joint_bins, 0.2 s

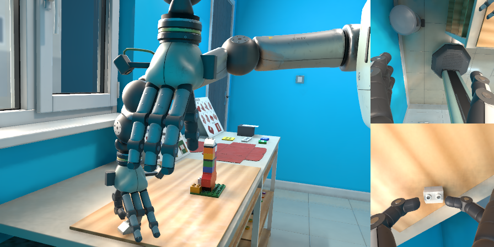R joints 87 -13 -126 45 -62 21 7, 614 44 30, 1 0 -100, -84 55 -1, 37, tips 0 -28 129, 23 100 131, 0 27 130, -23 103 129. L joints 139 58 -125 133 -80 22 -111, 395 291 279, 0 0 -100, 0 -100 0, 126, tips 0 76 145, 23 -74 147, 0 -74 147, -23 -74 147. Torso joints 745. Base. Camera 214 725 373, 36 -93 -12, -93 -36 5

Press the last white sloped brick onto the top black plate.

125 126 126 123 129 129 127 61 128 128 128 128 128 128 128 125 128 128 128 128 128 128 128 128 128 128 128 255 128 128 128 128 128 128 128 128 128 128 128 128 128 128 128 128
